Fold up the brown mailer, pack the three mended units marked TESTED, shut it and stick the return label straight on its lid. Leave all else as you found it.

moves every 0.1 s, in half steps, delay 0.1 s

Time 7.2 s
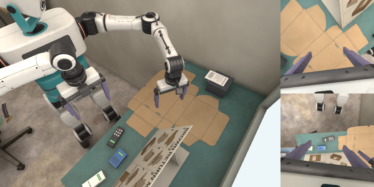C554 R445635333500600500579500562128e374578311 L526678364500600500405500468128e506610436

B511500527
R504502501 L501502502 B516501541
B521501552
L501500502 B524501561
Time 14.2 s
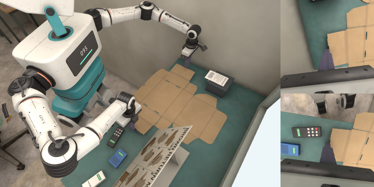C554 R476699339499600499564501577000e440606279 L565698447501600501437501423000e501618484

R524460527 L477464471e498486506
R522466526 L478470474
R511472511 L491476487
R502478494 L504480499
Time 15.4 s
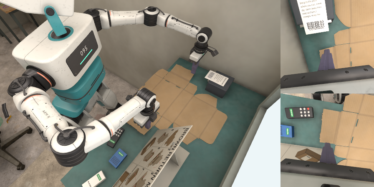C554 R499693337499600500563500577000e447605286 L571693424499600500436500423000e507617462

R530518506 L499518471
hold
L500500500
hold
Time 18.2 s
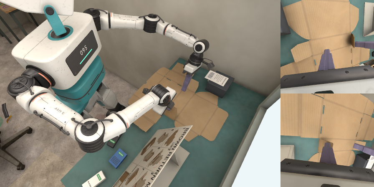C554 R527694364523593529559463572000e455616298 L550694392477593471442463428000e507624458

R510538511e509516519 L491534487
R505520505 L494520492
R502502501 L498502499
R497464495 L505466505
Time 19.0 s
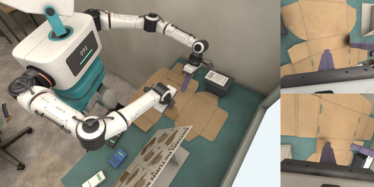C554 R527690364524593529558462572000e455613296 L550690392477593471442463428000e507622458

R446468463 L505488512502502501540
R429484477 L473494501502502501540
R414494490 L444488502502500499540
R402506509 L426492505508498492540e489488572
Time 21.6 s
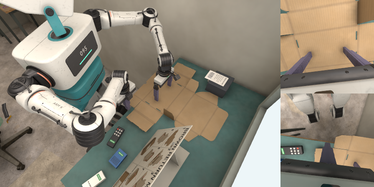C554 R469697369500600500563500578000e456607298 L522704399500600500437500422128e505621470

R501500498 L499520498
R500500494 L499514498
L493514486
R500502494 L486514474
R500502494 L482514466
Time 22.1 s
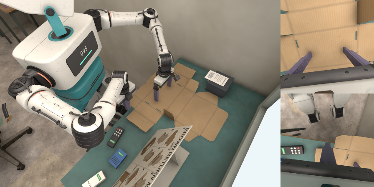C554 R469697368500600500563500578000e456607297 L521704396500600500437500422128e506622468

R500500494 L482514466
R501500496 L489520479
L496526493
L496528499500500500500
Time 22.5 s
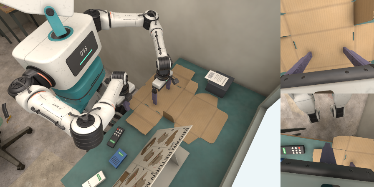C554 R469697367500600500563500578000e455607297 L519704392500600500437500422127e506622465

hold
R502502499
hold
R502504499
R503516503
R506528508
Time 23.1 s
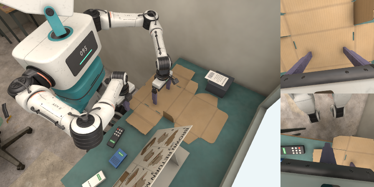C554 R468698367500600500563500578000e455607297 L519704392500600500437500422127e506622465

R508532508500498500500
R508532508
R511520511
R511506511
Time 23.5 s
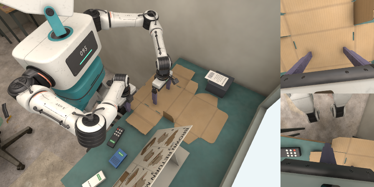C554 R470704369500600500562500578000e457611299 L519704392500600500437500422127e506622465

R510494509
R507484506
R509472506
R511462511
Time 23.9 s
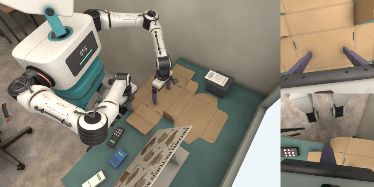C554 R471703370500600499563501578000e458611301 L519704392500600500437500422127e506622465

R518458519
R524458527505500497500
R533466538513500491500
R540476546521500485500
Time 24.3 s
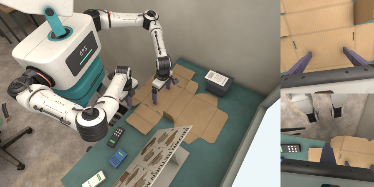C554 R472694372500600499563501578000e458606302 L519704392500600500437500422127e506622465

R544488551524498481500
R540496546521498483500 L496528499
R538498543524500481500
R538506543523500483500
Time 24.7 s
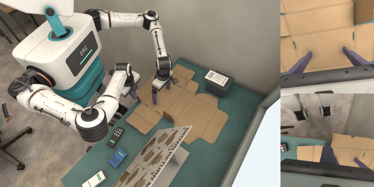C554 R481690384513598516561480577000e458608301 L519704392500600500437500422127e506622465

R538516543521500485500
R537524541516500488500
R532532535510500492500e510524523
R529538530
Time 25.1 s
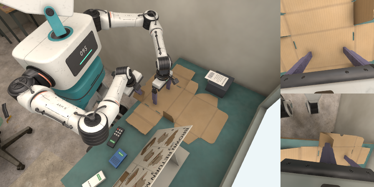C554 R488693392522593528558464573000e458613301 L519704392500600500437500422127e506622465

R522538525
R516534517 L496524499
R510520509 L496504499
R504502501 L499482502500500500460
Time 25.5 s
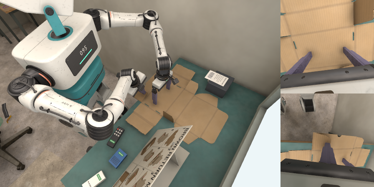C554 R493701398523593530558462573000e460618307 L519704392500600500437500422127e506622465

R499468496 L523470514500500500460
R491434487 L552464530500500500460
R475426469 L572464542
R466440456499504502540 L584464549500500500460
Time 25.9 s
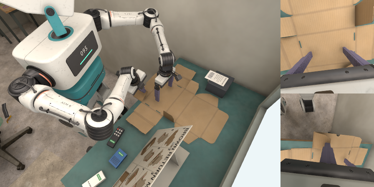C554 R492694397523593530558462572000e460614305 L524699396500600500437500423114e506620468

R487462470507518506540 L591468547500500500460
R518480494513536512540 L596478544501500498460
R540486506518550519540 L599492541502500499460
R549486511522560520540 L602500535500500500460e506494469
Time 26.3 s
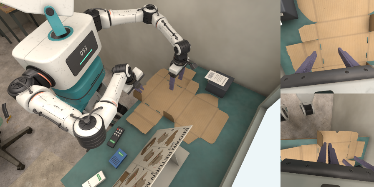C554 R490684391524592531569461561019e456610298 L544692406500600500437499423085e506617471

R553492510523564521540 L601510533501498498460
R559502511523564521526 L596522529501498498460
R565516513523564521500 L579534523501500498476
R571524515524562519500 L562538516
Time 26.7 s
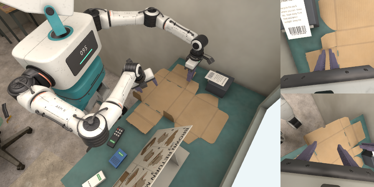C554 R504683394524590536595471509084e458616302 L568695415499600499437499422000e508618457

R572528517524562519500 L535524509501498496500
R572532517524562519500
R570536516522560518500 L502502499501500498500
R566540517519554515500
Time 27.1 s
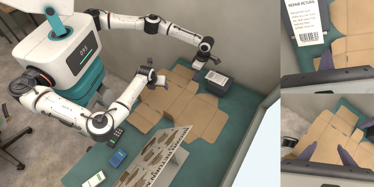C554 R519689398528588539591489460084e460625310 L574699417500600500438500422000e508620451

R551548518512538509500
R533550515507522504500 L498502499
R516544508504510501500
R503538503
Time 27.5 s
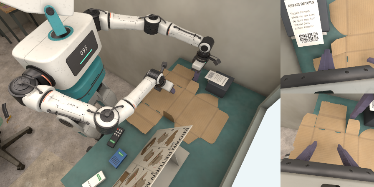C554 R529698401531587539579500439084e461630317 L574699417500600500438500422000e508620451

R491542504
R482550506e496518501
R480554505
R480556505
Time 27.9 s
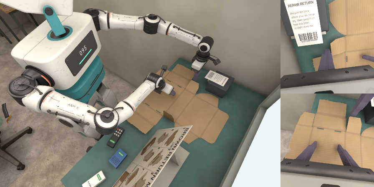C554 R529702401533585541578500437084e460632317 L573698417500600500438500422000e508620451

hold
hold
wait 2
L506504502
L508506502
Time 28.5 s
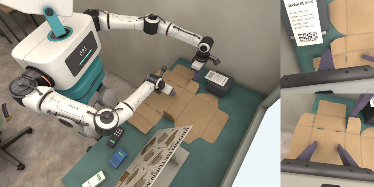C554 R529702401534584542578500437084e460633316 L573699417500600500438500422000e508621451

hold
hold
hold
L507514498500502500500
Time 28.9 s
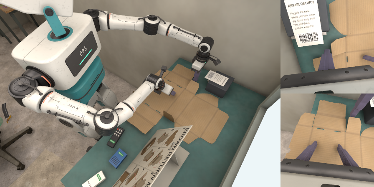C554 R529702401534584542578500437084e460633316 L574699417500600500438500422000e508621450

L510522494500504500500
L503514488
L493496486
L486472482499500502500
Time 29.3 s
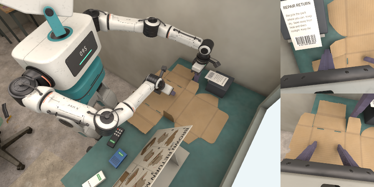C554 R529702401534584542578500437084e460633316 L574700415501600500436501423000e507622448

L481456476497500503500
L475460469491500510500
L474472466484500514500e500482506
L471482461479500517500e502492501
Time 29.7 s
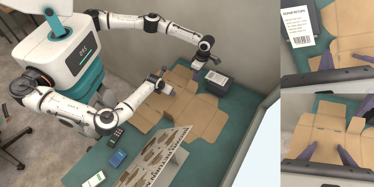C554 R529702401534584542578500437084e460633316 L569692409496600496437494423000e508618451

L467490460478500519500
L466502458478500519500
L466512458481500518500
L468522458483500516500
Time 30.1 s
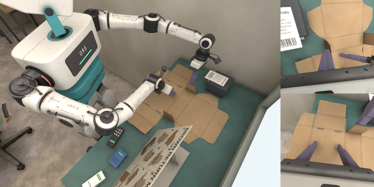C554 R529702401534584542578500437084e460632316 L561690400484597480439474425000e508619451

L469528461484500514500
L472534466
L477540471497500503500
L483540477
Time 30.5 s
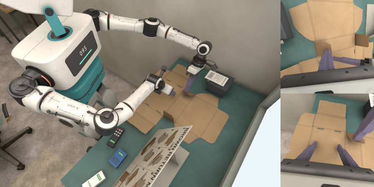C554 R529702401534584542578500437084e460632316 L554696391477593471441463428000e507624450

L488536482
L494522490
L501504498
L507470506
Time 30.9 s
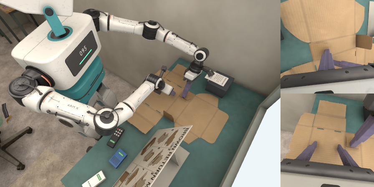C554 R529702401534584542578500437084e460632316 L552701388476593471441463428000e506627449

L515436514e508464517
L529428530e508456510
L541440550
L538458560
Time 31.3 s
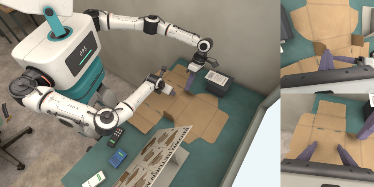C554 R529702401534584542578500437084e460633316 L556688393477593471441463428000e508621451

L526472565
L510486579
L492498593
L473512602
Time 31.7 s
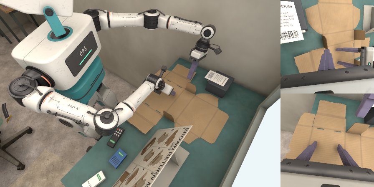C554 R529702401534584542578500437084e460632316 L559682409477593471441463428000e508618458

L460522603500500500500e467506624
L453530599505500497500
L450538594513500491500
L450550588524502481500
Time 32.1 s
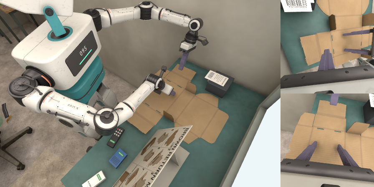C554 R529702401534584542578500437084e460632316 L549686431480594474440467427000e501619484

L449556582531502475500
L453552568531500477500
L463542554526500480500
L480526530515500490500
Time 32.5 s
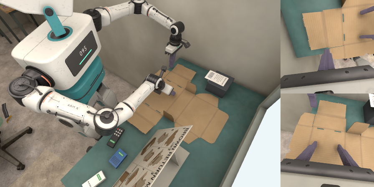C554 R529702401534584542578500437084e460632316 L537698449499600498437498423000e487619504

L496510509
hold
hold
hold
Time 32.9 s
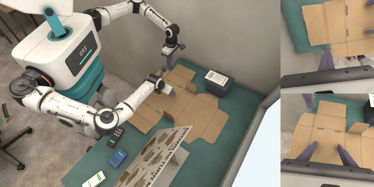C554 R529702401534584542578500437084e460632316 L536698450500600500437500422000e486619505

hold
L502516501
L502528501
L502534501
L502530499
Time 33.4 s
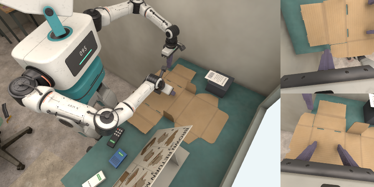C554 R529702401534584542578500437084e460632316 L536701450500600500437500423000e487619504

L497520495
L494508492500500500500
L495496495
L499484498
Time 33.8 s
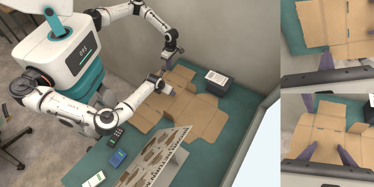C554 R529702401534584542578500437084e460632316 L535705449500600500437500423000e487621504

L497474495e502486501
L494468490e502484501
L488462484
L481462476497502503500
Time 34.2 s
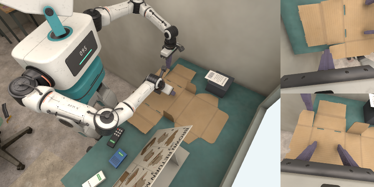C554 R529702401534584541578500437084e460632316 L534699448501600501437501423000e487618504

L474470466489502510500
L466480458481500516500
L461492452478500519500
L464496455478500519500
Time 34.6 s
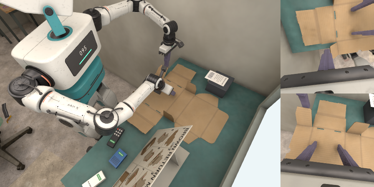C554 R529702401534584541578500437084e460632316 L529691441496600494437493423000e487617505

L466500456478500519500
L468510456478500519500
L468520458481500518500
L469526461484500514500
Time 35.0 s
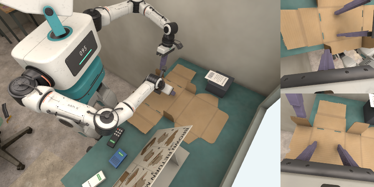C554 R529702401534584542578500437084e460632316 L521691431482596479439472426000e487619504

L472532464490500508500
L477538469e506508491
L481540476
L488536484
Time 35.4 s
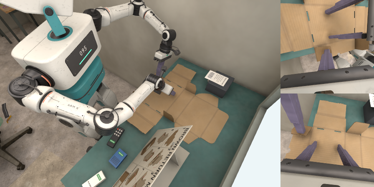C554 R529702401534584542578500437084e460632316 L514697423477593471441463428000e487621503

L494524492
L501504498
L505468503
L513436512
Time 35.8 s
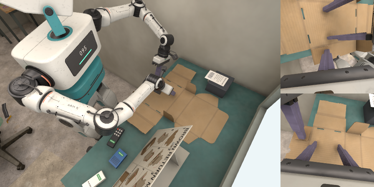C554 R529702401534584541578500437084e460632316 L512701421477593471441463428000e488623502

L531430533
L540440546500504500540
L532464537501520496540
L518486519500536492540
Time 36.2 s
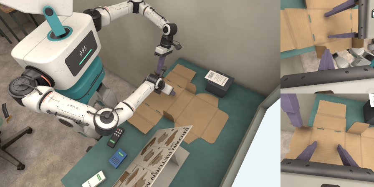C554 R529702401534584542578500437084e460632316 L517687427477593471440463429000e486618505

L511494511501550488540
L513494512502560484540
L513496514502564484540e514490485
L512494516502564484524
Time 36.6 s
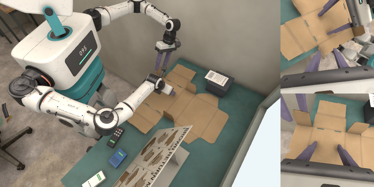C554 R529702401534584542578500437084e460632316 L519683430477595481416470455060e489617502

L512492516501564482500
L511492513501564482500
L510496511502564484500
L508502508502564484500
